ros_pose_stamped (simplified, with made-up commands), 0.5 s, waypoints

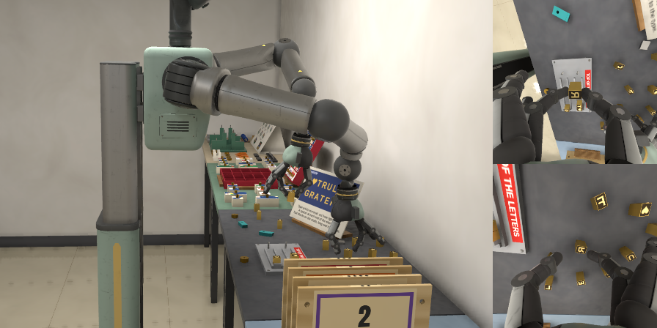R 527 -122 66, 5 1 -100, 97 22 5, 38, tips 0 -29 145, 23 102 130, 0 27 147, -23 102 130. L 396 55 186, -14 2 -99, 98 -16 -14, 15, tips 0 18 144, 23 -77 145, 0 -15 146, -23 -78 145. Base. Camera 52 -1687 611, 11 98 -19, 99 -11 2
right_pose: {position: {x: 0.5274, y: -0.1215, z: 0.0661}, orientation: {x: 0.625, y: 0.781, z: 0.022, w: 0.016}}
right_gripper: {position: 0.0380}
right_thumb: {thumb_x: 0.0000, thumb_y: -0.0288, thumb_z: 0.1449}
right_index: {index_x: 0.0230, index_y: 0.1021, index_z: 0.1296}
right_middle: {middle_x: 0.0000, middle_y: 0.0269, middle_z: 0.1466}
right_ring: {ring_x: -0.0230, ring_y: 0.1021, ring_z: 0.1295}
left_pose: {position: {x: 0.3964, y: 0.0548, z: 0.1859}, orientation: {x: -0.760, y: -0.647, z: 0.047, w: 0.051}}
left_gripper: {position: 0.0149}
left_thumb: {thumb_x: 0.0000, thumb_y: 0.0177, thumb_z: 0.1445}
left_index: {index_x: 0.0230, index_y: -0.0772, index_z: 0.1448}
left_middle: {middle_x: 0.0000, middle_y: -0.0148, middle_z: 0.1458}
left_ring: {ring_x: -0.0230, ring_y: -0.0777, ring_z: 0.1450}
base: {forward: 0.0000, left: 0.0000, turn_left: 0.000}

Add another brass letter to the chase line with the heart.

right_pose: {position: {x: 0.5408, y: -0.1240, z: 0.0555}, orientation: {x: 0.732, y: 0.681, z: 0.019, w: 0.017}}
right_gripper: {position: 0.0384}
right_thumb: {thumb_x: 0.0000, thumb_y: -0.0294, thumb_z: 0.1448}
right_index: {index_x: 0.0230, index_y: 0.1017, index_z: 0.1299}
right_middle: {middle_x: 0.0000, middle_y: 0.0270, middle_z: 0.1465}
right_ring: {ring_x: -0.0230, ring_y: 0.1018, ring_z: 0.1299}
left_pose: {position: {x: 0.3368, y: -0.0694, z: 0.0915}, orientation: {x: -0.764, y: -0.640, z: 0.059, w: 0.059}}
left_gripper: {position: 0.0000}
left_thumb: {thumb_x: 0.0000, thumb_y: 0.0069, thumb_z: 0.1405}
left_index: {index_x: 0.0230, index_y: -0.0779, index_z: 0.1446}
left_middle: {middle_x: 0.0000, middle_y: 0.0015, middle_z: 0.1392}
left_ring: {ring_x: -0.0230, ring_y: -0.0785, ring_z: 0.1449}
